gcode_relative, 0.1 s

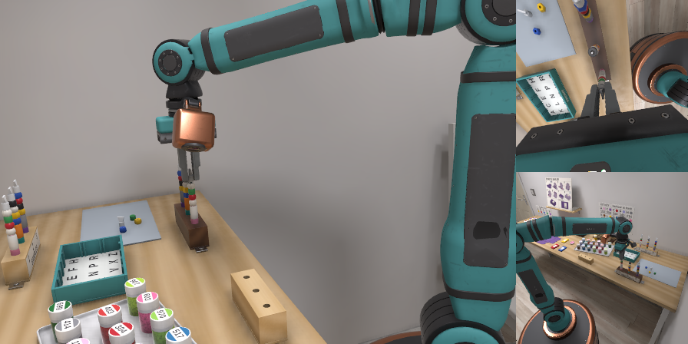R 372 -424 152, 1 -1 -100, -95 32 -1, 11. Base. Camera 796 363 379, -58 -77 -25, -79 62 -6

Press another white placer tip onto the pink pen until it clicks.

G91 G1 X0.0 Y0.3 Z-2.1 A0.0 B0.0 C0.0 S0.3
